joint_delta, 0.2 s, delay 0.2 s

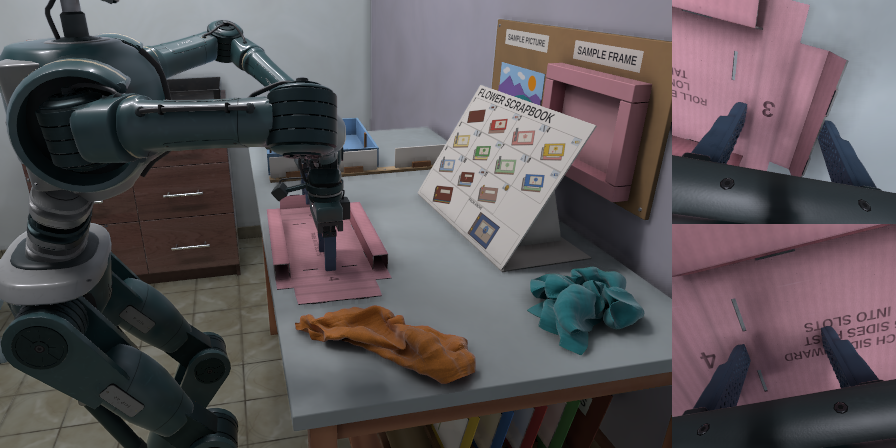R joints 96 28 -116 105 -91 66 -99, 415 -98 14, 0 0 -100, 8 100 0, 70. L joints 103 41 -120 107 -82 59 -124, 431 153 44, 0 -14 -99, 9 99 -14, 70. Torso joints 348. Base. Camera 205 -1023 503, 22 89 -41, 97 -25 -2

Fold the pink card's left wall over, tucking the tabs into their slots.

R487496493491492490501499 L485499491487488495492451 T499 B500500500
